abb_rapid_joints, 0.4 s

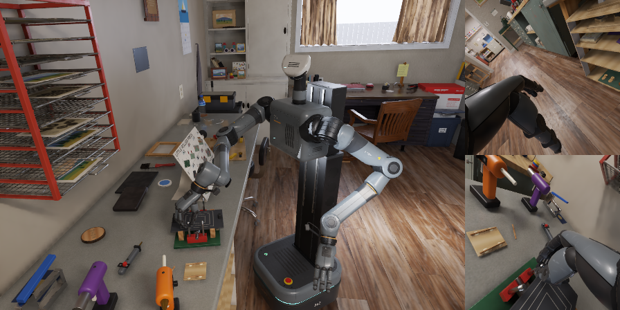R joints 73 5 -71 59 35 -70 74, 674 141 858, 0 0 -100, 100 1 0, 8, tips 17 34 123, 25 58 124, 6 59 124, -14 43 56. L joints -53 37 -9 116 -21 -43 84, 240 435 634, 0 0 -100, -71 -70 0, 96, tips 17 13 122, 29 -106 123, 6 -107 125, -18 -107 121. Torso joints 604. Base. Camera 902 1078 1568, -38 -83 -41, -90 43 -4
T_ROB_R: MoveAbsJ [72.6,5.3,-71.5,58.7,35.0,-69.6,73.8], vmax, fine, tool0;
T_ROB_R: g_MoveTo 8.3;
T_ROB_R: Set_thumb [17.2,33.7,123.1];
T_ROB_R: Set_index [24.5,58.3,124.2];
T_ROB_R: Set_middle [5.6,58.8,124.1];
T_ROB_R: Set_ring [-13.5,42.5,56.2];
T_ROB_L: MoveAbsJ [-52.5,37.0,-9.4,116.0,-21.0,-42.6,84.1], vmax, fine, tool0;
T_ROB_L: g_MoveTo 96.0;
T_ROB_L: Set_thumb [16.9,12.7,121.9];
T_ROB_L: Set_index [29.1,-106.0,123.5];
T_ROB_L: Set_middle [5.6,-106.9,124.6];
T_ROB_L: Set_ring [-18.0,-107.0,121.0];
Set_torso [604.0];
Set_base [0.0,0.0,0.0];

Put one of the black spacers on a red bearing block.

T_ROB_R: MoveAbsJ [72.6,4.9,-71.7,58.0,34.8,-69.2,73.8], vmax, fine, tool0;
T_ROB_R: g_MoveTo 0.0;
T_ROB_R: Set_thumb [18.5,47.7,119.1];
T_ROB_R: Set_index [24.6,53.7,122.2];
T_ROB_R: Set_middle [5.6,49.2,119.6];
T_ROB_R: Set_ring [-13.4,42.2,56.9];
